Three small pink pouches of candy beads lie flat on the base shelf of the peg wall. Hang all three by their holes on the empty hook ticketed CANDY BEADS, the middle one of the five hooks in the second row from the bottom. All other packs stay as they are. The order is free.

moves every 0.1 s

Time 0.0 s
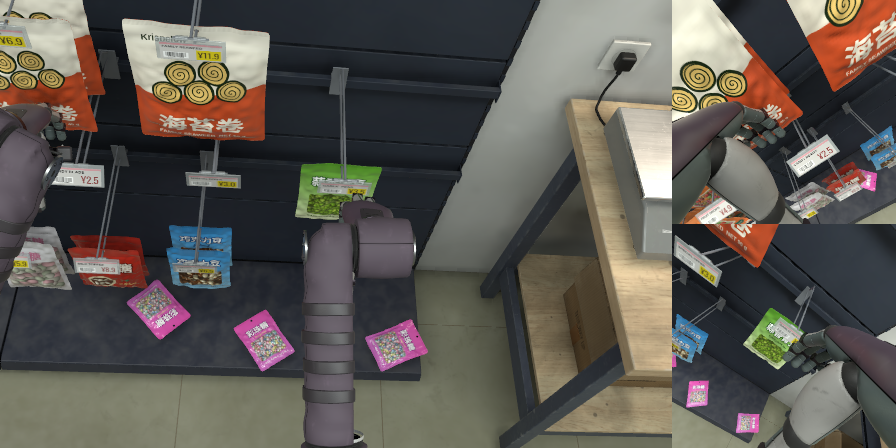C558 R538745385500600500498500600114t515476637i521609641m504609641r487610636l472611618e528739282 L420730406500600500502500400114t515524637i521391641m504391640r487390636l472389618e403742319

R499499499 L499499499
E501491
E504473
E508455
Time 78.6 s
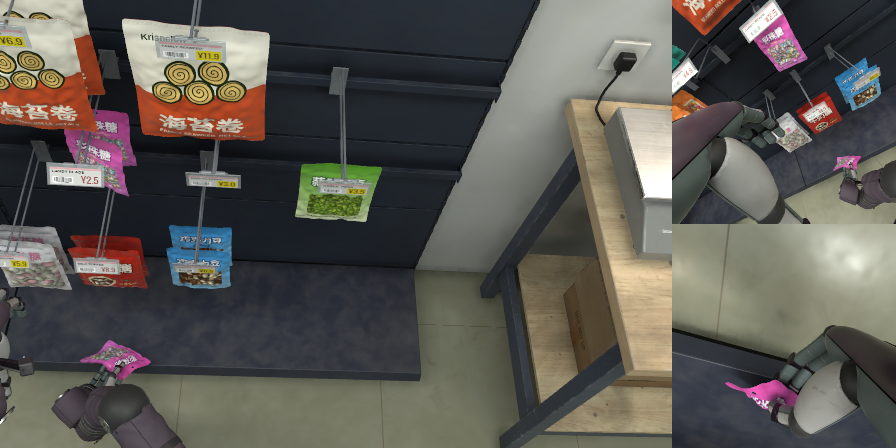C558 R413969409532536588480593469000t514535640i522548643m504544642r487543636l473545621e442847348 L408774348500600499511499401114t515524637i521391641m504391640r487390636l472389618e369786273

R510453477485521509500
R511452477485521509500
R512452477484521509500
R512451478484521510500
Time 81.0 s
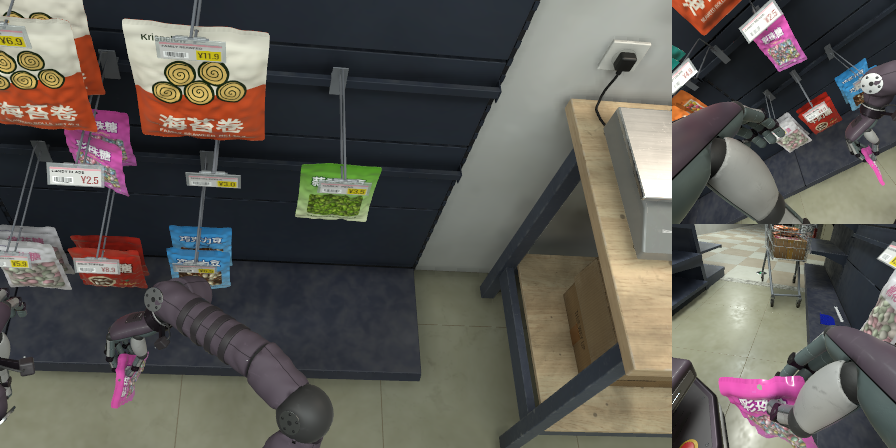C558 R435868375486586452402496521000t515534640i522547643m504545642r487543636l473545621e527798334 L408774348500600500511499401114t515524637i521391641m504391640r487390636l472389618e369786273

R509452509486520512500
R509453511486520513500
R509454512486520513500
R510455513486520513500
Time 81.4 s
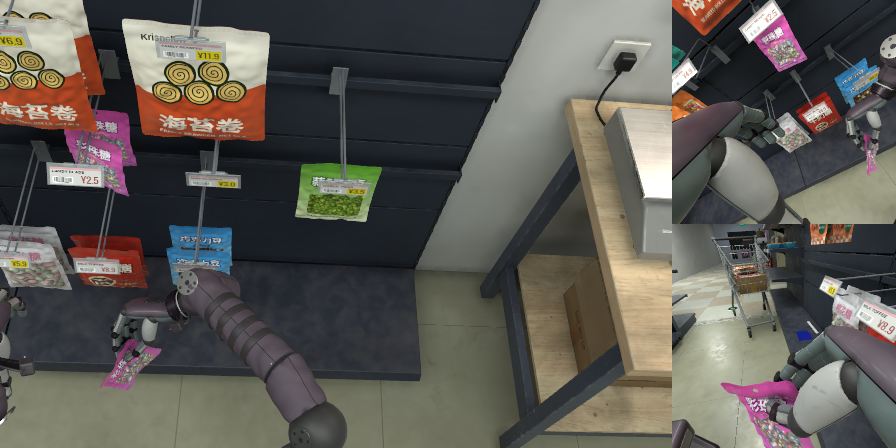C558 R436850378460573445413488547000t516534640i522548643m504544642r487543636l473545621e532795326 L408774348500600500511499401114t515524637i521391641m504391640r487390636l472389618e369786273

R510455514486520514500
R510456516486519514500
R510455517487519515500
R510456519487519515500
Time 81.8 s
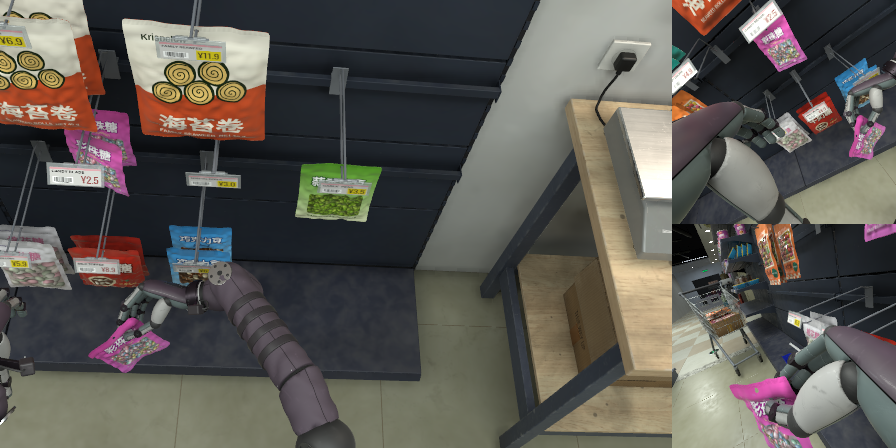C558 R439833384435555447429484569000t517532641i521547642m504542641r487543636l473545621e535792319 L408774348500600499511499401114t515524637i521391641m504391640r487390636l472389618e369786273

R511456519487519516500
R511456521488518517500
R511456522488518517500
R512457523489518518500
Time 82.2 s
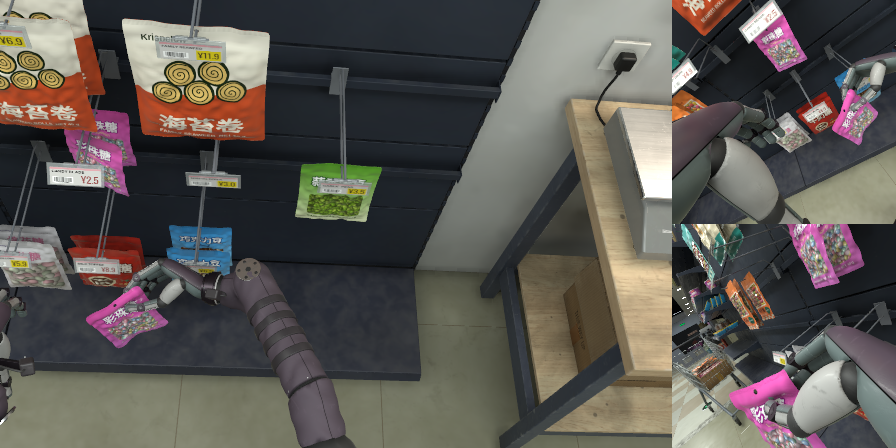C558 R441816392415532457451484586000t517532641i521547642m504542640r487543636l473545621e536790313 L408774348500600500511499401114t515524637i521391641m504391640r487390636l472389618e369786273

R512457524490518518500
R513457526491518519500
R513457527491518519500
R515458529491518519500
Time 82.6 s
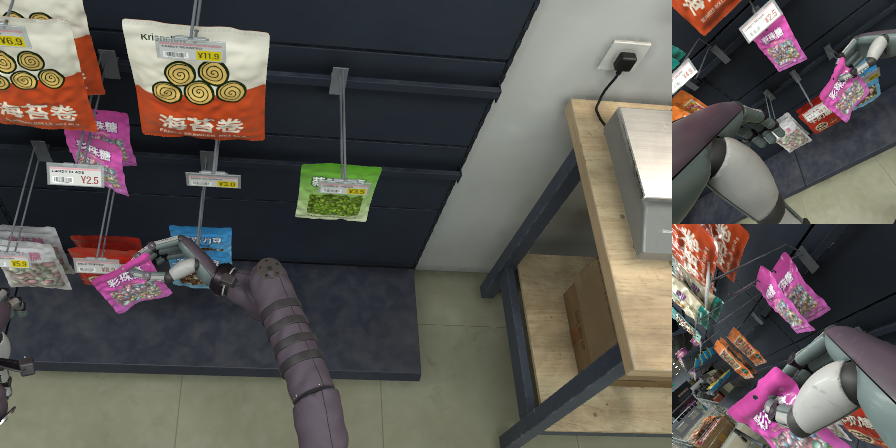C558 R445799403403507476475486596000t517533640i521547643m504542641r487543636l473545621e536789308 L408774348500600500511500401114t515524637i521391641m504391640r487390636l472389618e369786273

R515460529492518519500
R515463527492517517500
R514468525493516515500
R511472521494513513500
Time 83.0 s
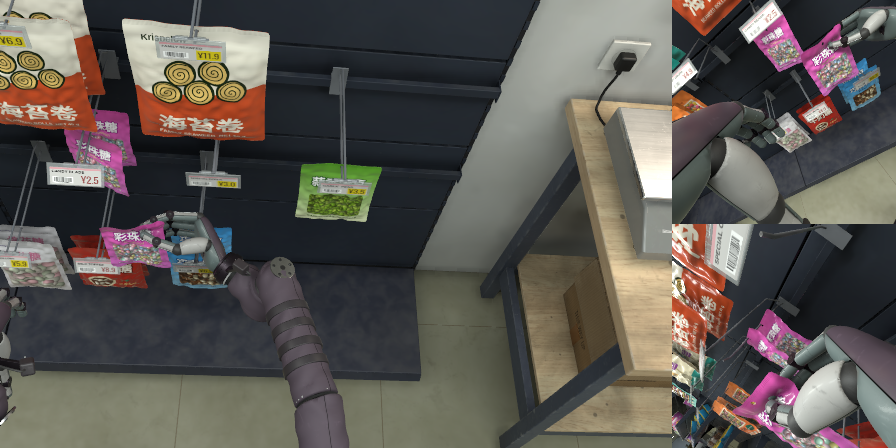C558 R451785414401484497498493600000t516533640i521547643m504543641r487543636l473545621e535788306 L408774348500600500511500401114t515524637i521391641m504391640r487390636l472389618e369786273

R510477518495511511500
R507483513496508509500
R506487509497506506500
R503492505499504504500
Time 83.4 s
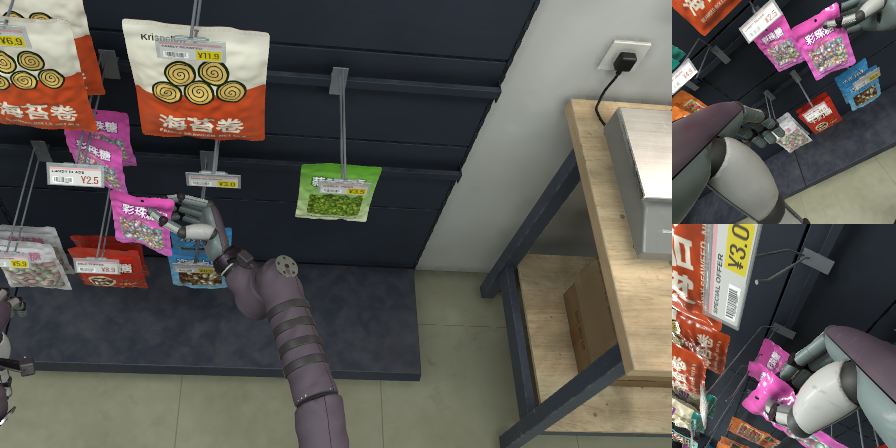C558 R454777421404473509510499600000t517533640i521547642m504544641r487543636l473545621e535788306 L408774348500600500511500401114t515524637i521391641m504391640r487390636l472389618e369786273

hold
hold
hold
hold
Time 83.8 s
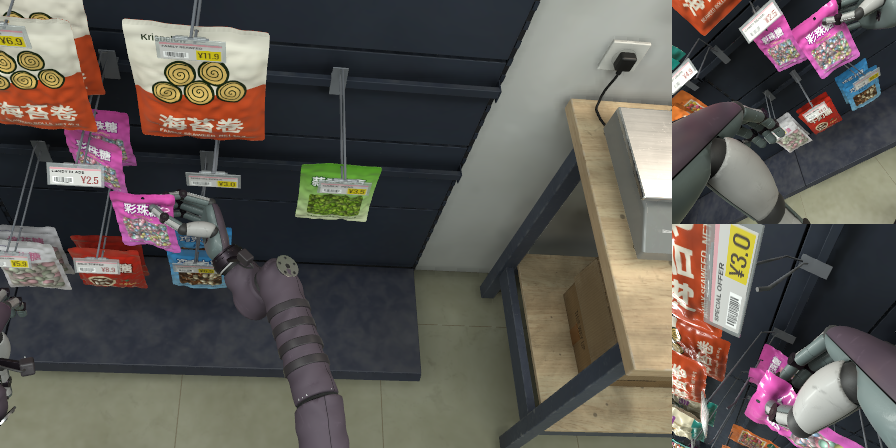C558 R454776422405472511512499599000t516533640i521547642m504544641r487543636l473545621e535788306 L408774348500600500511500401114t515524637i521391641m504391640r487390636l472389618e369786273

hold
R500500498
hold
hold
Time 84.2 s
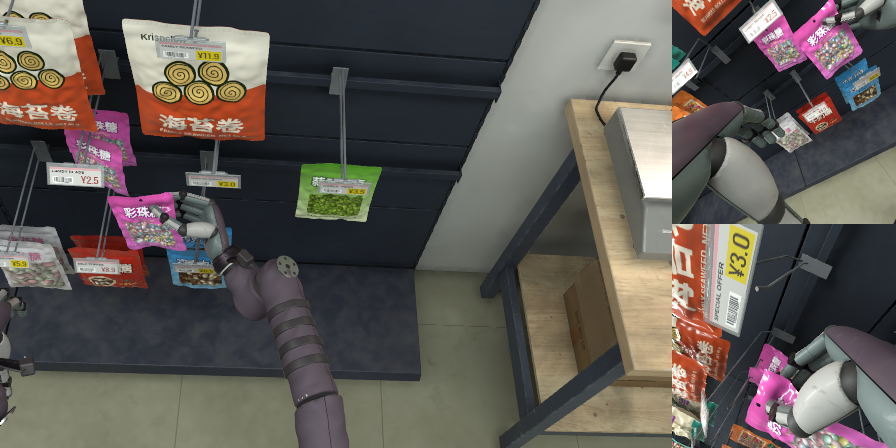C558 R454777421405472511512499599000t517533640i522548643m504544641r487543636l473545621e535788306 L408774348500600500511500401114t515524637i521391641m504391640r487390636l472389618e369786273

hold
hold
hold
hold
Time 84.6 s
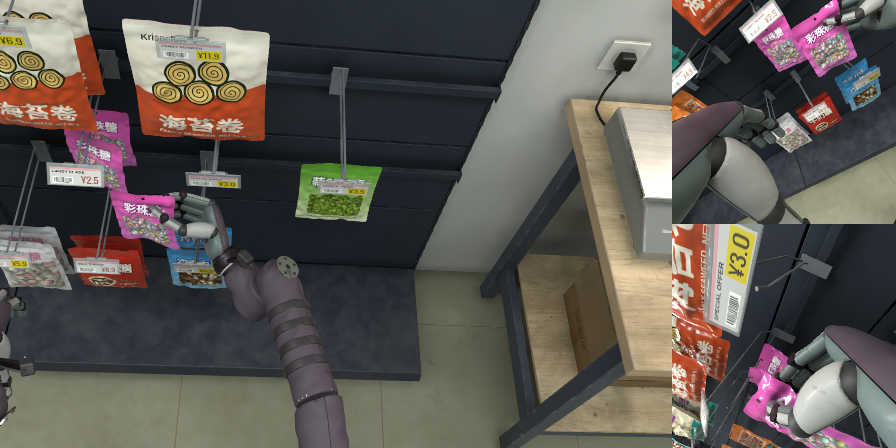C558 R454777421405472511512499599000t515533640i521546642m504544641r487543636l473545621e535788306 L408774348500600500511500401114t515524637i521391641m504391640r487390636l472389618e369786273

hold
hold
hold
hold
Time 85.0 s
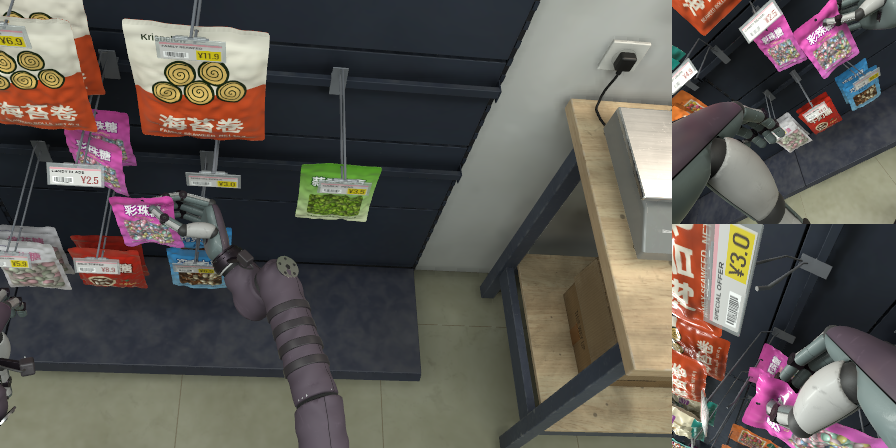C558 R454777421405472511512499599000t515532640i521546642m504544641r487543636l473545621e535788306 L408774348500600500511500401114t515524637i521391641m504391640r487390636l472389618e369786273

hold
hold
hold
hold
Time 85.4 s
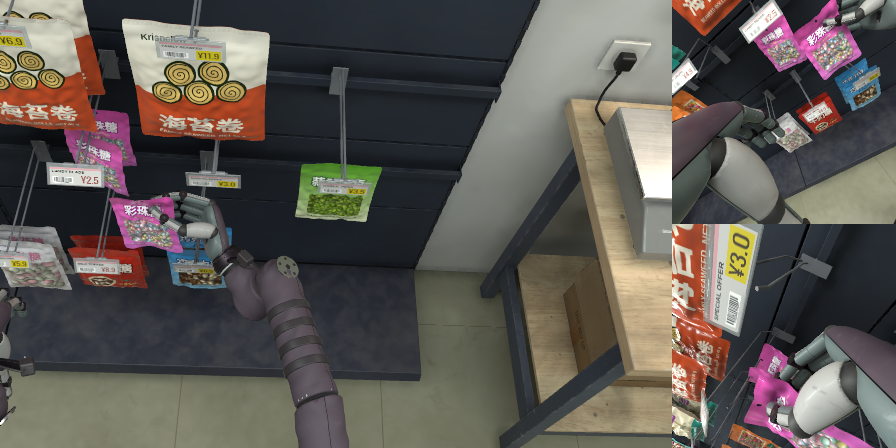C558 R454777421405472511512499599000t514532640i522547642m504543641r487543636l473545621e535788306 L408774348500600500511500401114t515524637i521391641m504391640r487390636l472389618e369786273

hold
hold
hold
hold
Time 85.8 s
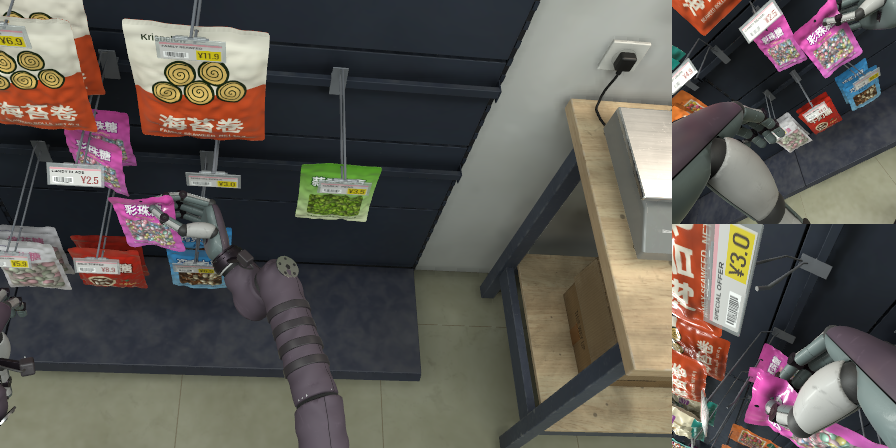C558 R454777421405472511512499599000t516533640i521547643m504543641r487543636l473545621e535788306 L408774348500600500511500401114t515524637i521391641m504391640r487390636l472389618e369786273

hold
hold
hold
hold
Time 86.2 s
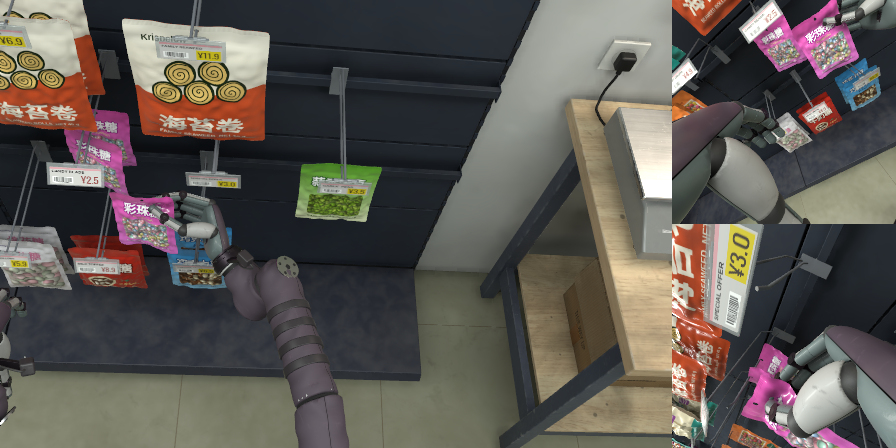C558 R454777421405472511512499599000t517533640i521547643m504543641r487543636l473545621e535788306 L408774348500600500511500401114t515524637i521391641m504391640r487390636l472389618e369786273

hold
hold
hold
hold
